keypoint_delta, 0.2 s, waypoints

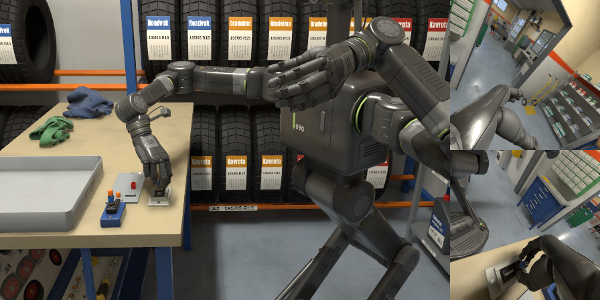R -182 524 1070, 0 100 0, 64 1 -77, 21, tips 15 29 124, 24 65 125, 6 64 125, -10 40 66, -22 40 60. L 86 144 696, -95 29 8, 7 -4 100, 96, tips 15 12 123, 21 -106 124, 4 -106 125, -13 -107 122, -28 -104 102. Base. Camera 580, 0 37 93, 100 -1 0

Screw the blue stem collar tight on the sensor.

R500500498483500483516500515t500500500i500500500r500500500l500500500 L500500499 B500500500
